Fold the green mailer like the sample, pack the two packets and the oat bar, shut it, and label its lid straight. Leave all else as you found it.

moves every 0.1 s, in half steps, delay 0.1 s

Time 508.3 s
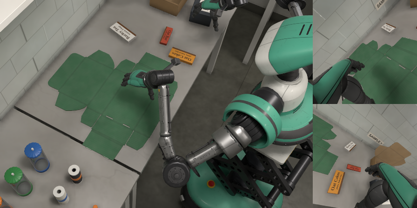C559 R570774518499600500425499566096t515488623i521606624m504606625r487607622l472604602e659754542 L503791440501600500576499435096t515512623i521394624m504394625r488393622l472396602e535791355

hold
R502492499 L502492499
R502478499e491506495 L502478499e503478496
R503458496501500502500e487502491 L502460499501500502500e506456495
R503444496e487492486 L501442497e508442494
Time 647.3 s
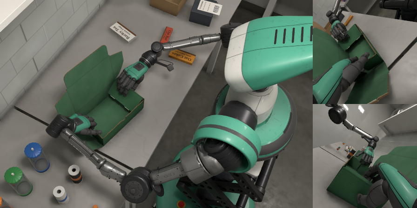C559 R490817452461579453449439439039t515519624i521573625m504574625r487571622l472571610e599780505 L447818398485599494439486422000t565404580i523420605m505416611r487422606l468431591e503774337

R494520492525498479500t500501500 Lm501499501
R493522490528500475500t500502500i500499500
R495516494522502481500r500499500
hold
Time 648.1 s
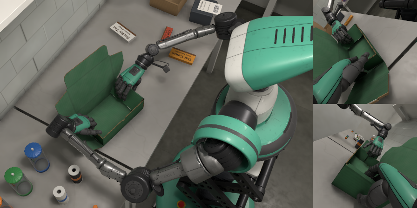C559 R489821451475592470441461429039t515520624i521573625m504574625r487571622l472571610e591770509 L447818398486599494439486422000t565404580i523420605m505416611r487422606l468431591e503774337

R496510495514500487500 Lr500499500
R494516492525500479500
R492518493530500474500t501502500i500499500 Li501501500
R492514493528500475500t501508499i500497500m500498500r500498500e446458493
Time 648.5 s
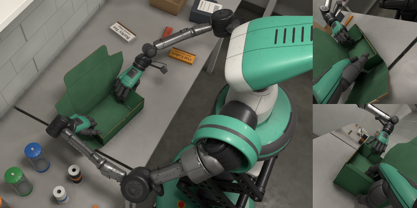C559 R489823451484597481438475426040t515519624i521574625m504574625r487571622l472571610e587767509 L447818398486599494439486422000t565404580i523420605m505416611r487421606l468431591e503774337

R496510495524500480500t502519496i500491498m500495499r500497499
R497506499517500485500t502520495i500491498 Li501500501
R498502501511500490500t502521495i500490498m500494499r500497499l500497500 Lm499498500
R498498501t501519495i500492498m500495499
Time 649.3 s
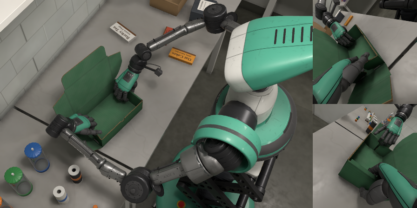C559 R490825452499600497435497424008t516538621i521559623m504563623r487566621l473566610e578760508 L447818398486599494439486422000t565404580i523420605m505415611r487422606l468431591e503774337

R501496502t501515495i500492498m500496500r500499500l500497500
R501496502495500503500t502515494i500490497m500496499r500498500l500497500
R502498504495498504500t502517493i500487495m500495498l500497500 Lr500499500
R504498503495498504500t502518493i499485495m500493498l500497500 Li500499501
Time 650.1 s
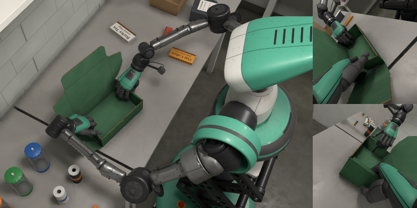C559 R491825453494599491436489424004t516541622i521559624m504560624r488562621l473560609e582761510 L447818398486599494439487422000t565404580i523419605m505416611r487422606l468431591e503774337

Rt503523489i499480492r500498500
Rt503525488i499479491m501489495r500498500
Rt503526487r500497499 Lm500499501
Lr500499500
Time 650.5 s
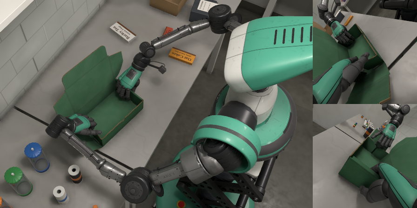C559 R491825453492599489437486424003t517540622i525558625m505559624r488560621l473560609e583762510 L447818398486599494439487422000t565404580i523419605m505417611r486422606l468431591e503774337

Rt500527486i494482492 Li501501500
R500500500505502496500t499522490i493484494m499491496r500499500 Lm500498501r501499501
R496502497511504490500t498518493i495486495m499492496 Lr501500501
R493506495519502484500t499514495i498487495l500498500
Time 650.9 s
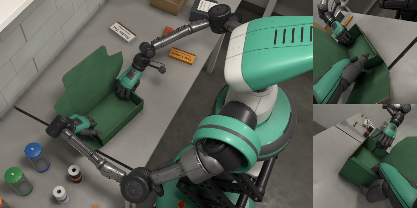C559 R491825453494599491436489424003t516540622i521558625m504559625r488560621l473560609e583762510 L447818398486599494439486422000t565404580i523420605m505416611r487421606l468431591e503774337

R491508495524502480500t500513495m501493497l501499500 Lm499499501
R493508495524500482500t500513495i499489495m501494497
R494510496520500486500t500513496i499491497m500495498l500499500
R497510499511500490500t500513495i499492497m500496498l499500500 L498510496
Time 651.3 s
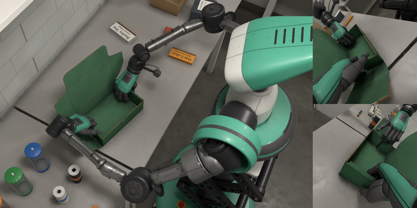C559 R490826453506600506435508424004t516537623i522556624m504557624r488559620l473559609e575758507 L447818398485599494439486422000t565404580i523420605m505416611r487422606l468431591e503774337

Ri499494498m500497499 Lr500500499
Rl500499500
Rt500513496l500499500 Li502500500
hold
Rt500512496l500499500 L499496498496502502500
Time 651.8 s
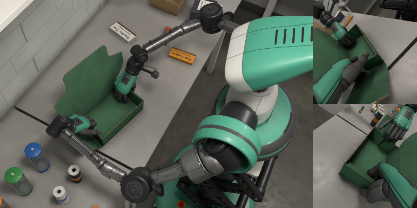C559 R490826453508599509435512425005t516537623i521556624m504557624r488559620l473558609e572757505 L447818398486599494439486422000t565404580i523420605m505416611r487422605l468431591e503774337

L503456501495506507500
L508414507496508511500i501500501
L520396515499504507500i499500500m501501499
L534414519504494500500
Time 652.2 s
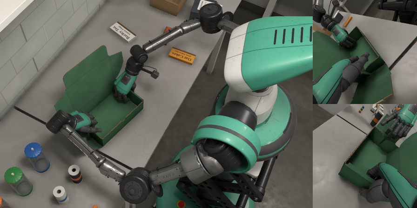C559 R490826453509599509435512425005t516536624i521556624m504556623r488559620l473557609e572757505 L447810398482598493437483424000t565404580i525420605m504415612r487422605l468431591e502772336

L540448523511480495500
L543478524515470490500
L543494524519466489500
L544494523522466490500
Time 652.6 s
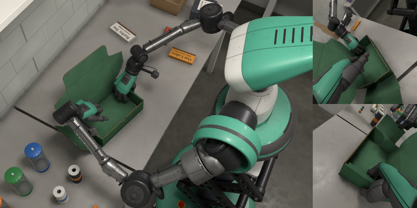C559 R490826453509599509435512425005t516536624i521556624m504556623r488559620l473557609e572757505 L455797403484599497446489417000t565404580i524420605m505416611r487422605l468431591e503773333

L544496523522466490500
L545496525520466490500
L545496525519466489500
L545496525519464489500
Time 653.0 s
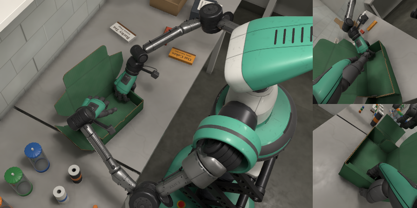C559 R490826453509599509435512425005t516536624i521556624m504556624r488559620l473557609e572757505 L464796408490599508467504406000t565404580i524420605m505416611r487422605l468431591e510779326

Ri499495498m500497498r500501501l500499500 L544496523522464490500
L545496525522466490500
L545496525520466490500
Rt499512496r500499500 L545496525520466490500
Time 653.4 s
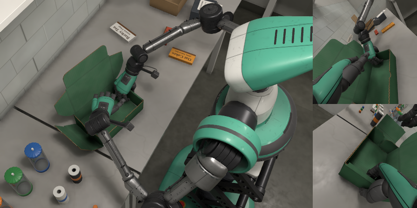C559 R490826453509599509435512425005t516536624i520556624m504557623r488560621l473556609e572757505 L474795413493598520492519402000t565404580i524420605m505416611r487422605l468431591e519784320

L546498527520466490500
L548504535518464491500
L552512553511462495500
L557520568504460498500
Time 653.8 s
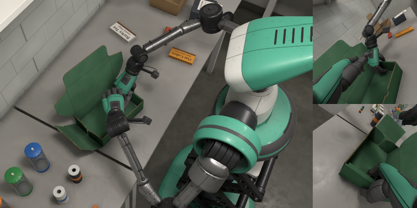C559 R490826453509599509435512425005t515537624i520556624m504557623r488559621l473556609e572757505 L483794419493595531517532407000t565404580i524420605m505416611r487422605l468431591e529790317

L560524578500458500500e542554569
L559526580500458500500e553558586
L557526581500458500500
L550522571500462500500
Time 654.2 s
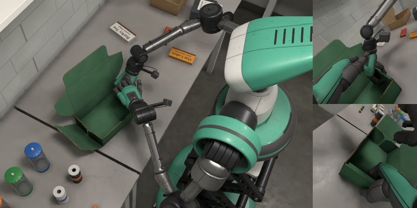C559 R490826453509599509435512425005t515537624i520556624m504557623r488559621l473556609e572757505 L495799433486594530542533416000t565404580i524420605m505416611r487422605l468431591e538800329

L530514543500476500500
L510506515
hold
hold
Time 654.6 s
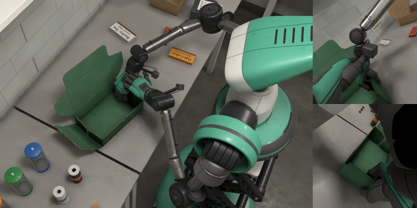C559 R490826453509599509435512425005t515537624i520556624m504557623r488559621l473556609e572757505 L502801443481594527557533424000t565404580i524420605m505416611r487422605l468431591e545806341

L497500499
hold
hold
Rt499513496i500495499m500496498r500499500 L499498498
hold
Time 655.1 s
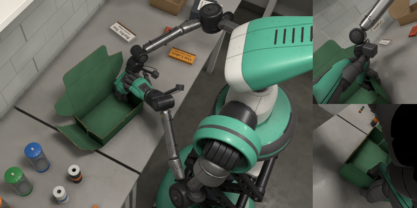C559 R490826453509599509435512425005t515537624i520556624m504557623r488559621l473556609e572757505 L502801443481594527556533424000t565404580i524420605m505416611r487422605l468431591e545806340

L497500499
hold
hold
hold
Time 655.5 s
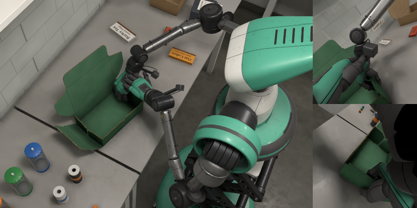C559 R490826453509599509435512425005t515537624i520556625m504557623r488558621l473556609e572757505 L502801442481594527556533424000t565404580i524420605m505416611r487422605l468431591e545805340

Lt499500500i500496502m500499501
Lt497497498i500478508m500487507r499494504l500499501
Lt495494496i502454503m499461508r498475509l498489507
Lt494494497i503451494m499442495r497451502l495468507
Lt494495497i503464489m499452487r496447490l493454496
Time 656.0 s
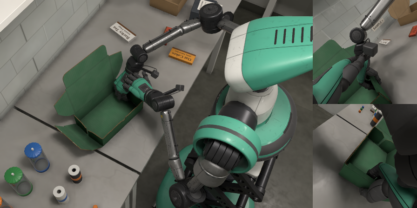C559 R490826453509599508435512425005t515537624i520557625m504557623r488558621l472556609e572757505 L502801442481594527556533424000t562400577i524394615m505388621r486404614l467424596e545805340

Lt495497498i502471486m500473485r497464486l494462488
Li504480485m500489491r499483488l497481489
Lt500501501i502493496m500499499
Lt501511508i498512509m499526516r500512509l500503503
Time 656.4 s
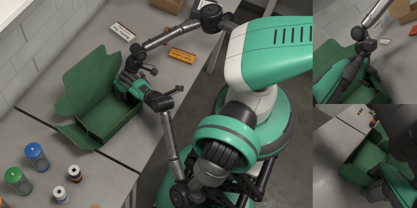C559 R490826454509599505435510425005t515537624i520557625m504557623r488558621l472556609e573758506 L501802442481595526557532424021t556396574i522372611m504348604r483357599l460380588e546805339

Lt496524513i495545518m500579516r503560521l503527515
Lt485537511i496571513m502599478r506595494l512567506
Lt472544500i499567505m502572454r507582460l516574476
Lt473536496i503545498m503529461r502541453l511549459
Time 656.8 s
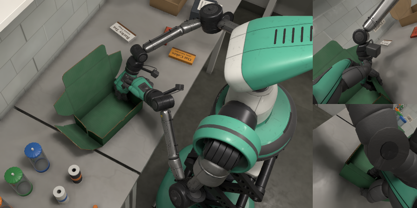C559 R490826453508599508435511425005t513537624i520556625m504557622r488558621l472556609e573757506 L501801442480594527557534425000t545425588i515424629m504444605r489439609l470431601e545805340

Lt481522493m501505486l507515467
Lt491507496i501504499m500501493r501501492
Lt497502498m500500495r500500494l501500495
L501510502t499500498
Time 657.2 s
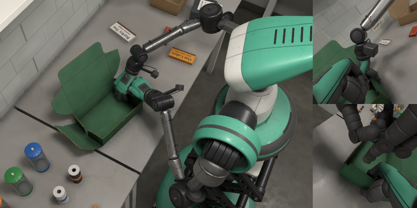C559 R490826453508599509435512425005t513537624i520556625m504557622r488558621l472556609e573757505 L502801442481594527556533424000t522455582i517452625m506456576r490460571l477462561e545805340

Rt502513495m501496499r500499500 L497534508501498502500t499501498
L496550511502498504500
L496546506
L498532501
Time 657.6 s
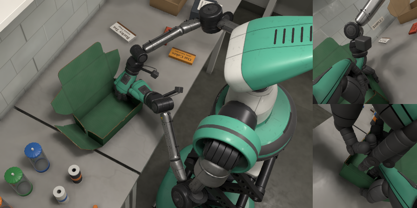C559 R490826453508599509435512425005t514537624i520556625m504557623r488558621l472556609e572757505 L501808444479594527556534425000t522456581i517452625m506456575r490460567l478462559e547806339

L500526500
L502526499499498498500
L500526500
Rt503513496r500498499 Li500501500
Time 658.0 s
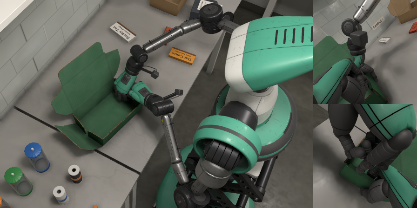C559 R490826453508599509435513425005t514537623i520557625m504557623r488558621l472556609e572757505 L501810444478593529557536426000t521456581i517451625m506456575r490460567l478462559e549806337

R501506497
hold
Li500502499
hold
hold
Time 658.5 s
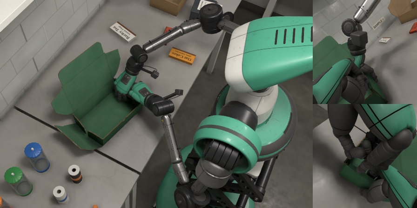C559 R490826453508599509435513425005t514537624i520557625m504557623r488557621l472556609e572757505 L501810444478593529557536426000t521456581i517451625m506456575r490460567l478462559e549806337

L499516498i500501500
L499502498i499500500
L496500497i500501500
Li501504499
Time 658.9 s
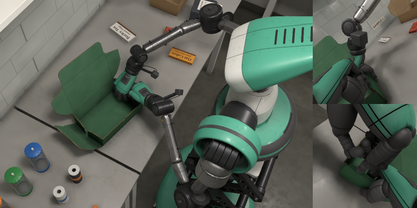C559 R490826453508599509435513425005t514537624i520556625m504557623r488557621l472556609e572757505 L501810444479594528557535426000t521456581i517450625m506456574r490460567l478462559e549806337

L498508496i500503499
L498518496
Rt504513495i500496498r500499500 L498526496i500503499
L496534497
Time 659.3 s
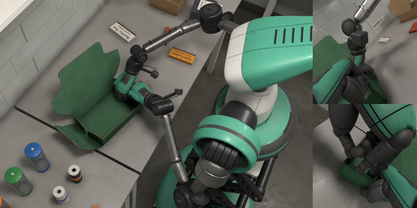C559 R490826453508599509435513425005t514537624i520556625m504557623r488557621l472556609e572757505 L501810444479594528557535426000t521456581i517451625m506456574r490460567l478462559e549806337

L496536497i501504499
hold
hold
hold
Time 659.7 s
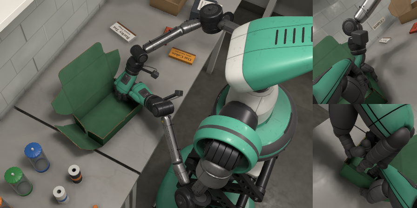C559 R490826453508599510435513425005t514537623i521557624m504557623r488558622l472556609e572757505 L501810443478593530556537426000t521456581i517451625m506456574r490460567l478462559e550806336

L496538497i500505498
L496542497
hold
Rt504512497m500495498r500497499
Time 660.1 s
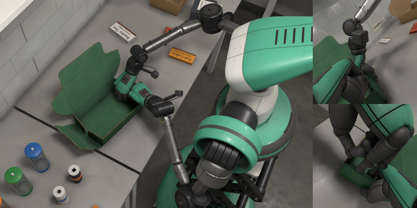C559 R490826453508599510435513425005t514537623i521557624m504557623r488558622l472556609e572757505 L501810443477593530556538426000t521456581i517451625m506456574r490460567l478462559e550806336

Li501506498
hold
hold
L494542496
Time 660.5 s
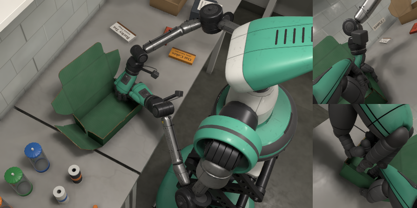C559 R490826453508599510435513425005t514537624i521557624m504557623r487557621l472556609e572757505 L501810443477593530556538426000t521456581i517451625m506456574r490460567l478462559e550806336

hold
Rt505513496i500494499l500499500 L496528497
R501504497 L496502497
R502502499 L497468495494502496500
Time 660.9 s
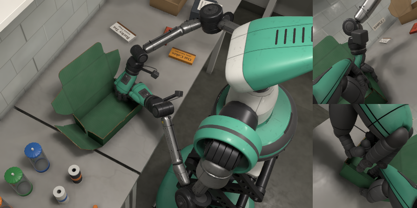C559 R490826453508599509435513425005t514537624i521557625m504557624r487557622l472556609e572757505 L501810443478593530556537426000t521456581i517451625m506456574r490460567l478462559e550806336

L496428487496506497500i501506498
R506500504500500500500 L488414470500516500500i500501500
R511502513500498500500 L470436452498528501500i500498501
R517502525500494500500i500494498m500494498l500499500 L454462438498536501500
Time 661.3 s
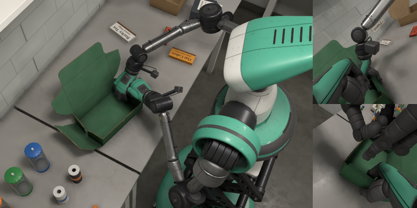C559 R490826454509599509436513425005t516537624i521557625m504557623r487557621l472555609e573757506 L499798439481594529552535422000t521456580i518455623m506456574r490460567l478462559e541803335

R522502541500490500500e525494519 L446470435500540500500
R530502552500488500500e534492524 L446474435500542500500i499498501
R535502563500486500500t502513495i499492497l500499500e539494526 L450476438500542500500
R538502566500486500500e543498526 L456484441500540500500
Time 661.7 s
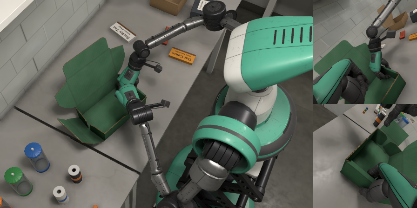C559 R494826460508599510440512421005t517537624i521558626m504556624r487556621l473555609e577756509 L490793428487594532532534412000t521456580i518453624m506456574r490460567l478462559e532796323

R539502568500484500500e543498524 L461496448501540502500
R537502562499484498500e538496519 L465506450500540504500
R532502558499486498500 L465508450501540506500
R526502545500490500500 L465508450501540506500
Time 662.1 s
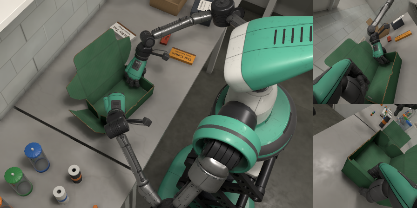C559 R502826473506599510449512415004t517537624i521558625m504556624r488555621l473554609e586755514 L482792417495594534506535406000t521456580i517453624m506456574r490460567l478462559e527788315

R518502533500492500500 L465506450500540504500
R512502521 L463506451500540504500
Rt500513496 L463506451500540504500
L463508451501540506500
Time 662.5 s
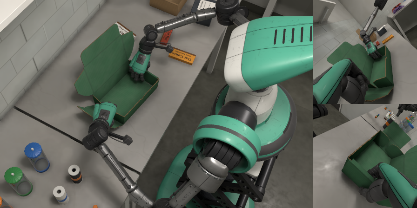C559 R506826481506599510454512412004t517537624i521558625m504555624r488555621l473554609e590755516 L475793407501593536479535409000t521456580i517453624m506456574r490460567l478462559e523784315

L465508450499540507500
L472506460500532504500
hold
L496500495
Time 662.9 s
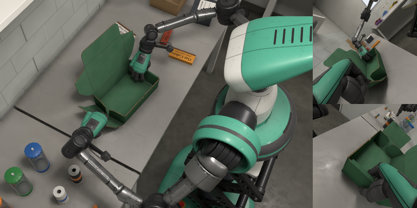C559 R506826481506599511454512412004t516537624i521558625m504555624r488555621l473554609e590755516 L468795397507593536454535418000t521456580i517453624m506456574r490460567l478462559e516781319

L501500502498500501500
hold
hold
Lt499499508i499490503m500500504
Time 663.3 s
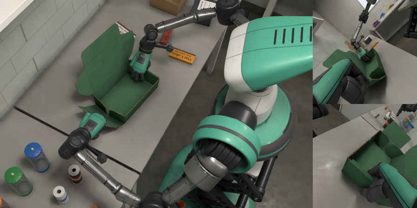C559 R506826481506599511454512412004t516537624i521558625m504555624r488555621l473554609e590755516 L468795397507593535453534418000t521456580i517453624m506456574r490460567l478462559e516781319

Lt498508529i498474505m499499520r500501513l500501506
Lt495532542i501455503m498472544r499493537l500499527
Lt495550533i504458499m498445544r498456553l496475546
Lt496547513i502469495m499448526r498439540l493445539
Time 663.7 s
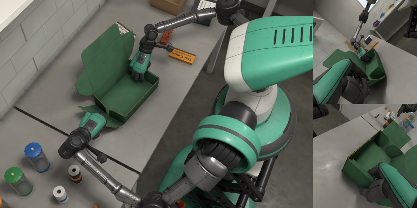C559 R506826481506599511454512412004t516537624i521558625m504555624r488555621l473554609e590755516 L468795397507593535453534418009t519465610i516427629m505453599r490462583l479464569e516781319

Rt499513495 Lt499526500i503483496m500465507r499449516l494438514
Lt500511498m500484500r500476500l499463497
Lt500504499r500487498l501485494
Ll500493496
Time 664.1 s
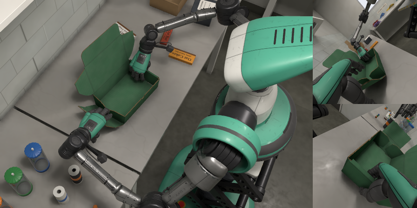C559 R506826481506599511454512412004t516537624i521558625m504555624r488555621l473554609e590755516 L468795397507593535453534418096t515510623i520396625m504397626r488401623l471402606e516781319

Lr500495499
Lt520488503i501493497m500496499r500498499
Lt550459496i503480489m500483496r499491497l499497499
Lt558429477i505472482m500469489r497479490l496493495
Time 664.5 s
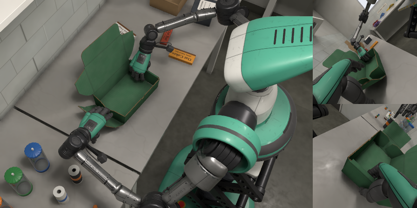C559 R506826481506599511454512412004t516537624i521558625m504555624r488555621l473554609e590755516 L468795397507593535453534418096t520510624i521393624m504393625r488393622l472395602e516781319

Lt532413458i505469476m500466485r496472484l492490492
Lt495424457i503479481m500476486r496477484l490485485
Lt480454472i502490489m501486489r498488490
Lt484481489i500498498m501492492r499494495l496492491
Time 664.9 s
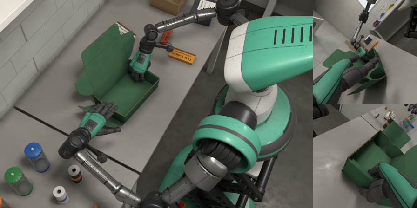C559 R506826481506599510454512412004t516537624i521558625m504555624r488555621l473554609e590755516 L468795397507593535453534418044t576417586i526360601m504355611r484364606l465386596e516781319

Lt494499501i496512512m500505504r500499500
Lt495515510i490542527m499546521r501522513l500508506
Lt487529513i491573527m500591505r504574513l506545515
Lt475540506i496575513m502592465r507594476l514574493
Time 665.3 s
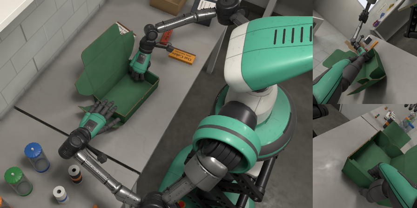C559 R506826481506599510454512412004t516537624i521558625m504555624r488555621l473554609e590755516 L468795397507593535453534418019t558403581i521373613m504364616r483365607l461383592e516781319

Lt469539496i500548501m502556449r506569449l514566464
Lt478527493i501521497l518530458
Rt498513495 Lt489515496i500505499r501503480l506505477
Lt495505497i500503499l501501492
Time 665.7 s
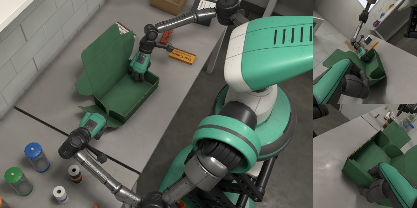C559 R506826481506599510454512412005t516537624i521558625m504555624r488555621l473554609e590755516 L468795397507593535453534418000t528449584i517445627m506456577r490460572l478461569e516781319

L506500508500498500500i500503499r500500498l500499496
L528498540499488498500t497502498i500505499
L551498573500478496500
L563498594499472494500
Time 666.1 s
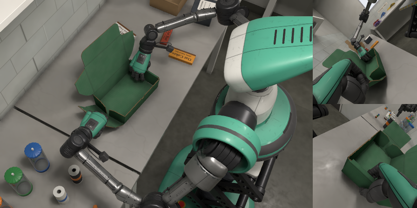C559 R506826481506599511454512412005t515537624i521557625m504555623r488555621l473554609e590755516 L470795400506594535456534417000t523454581i517449625m506457574r490460566l478461560e517781319

L564498596499470494500
L564496596499468494500
L563498594499468494500
L564498596500470496500
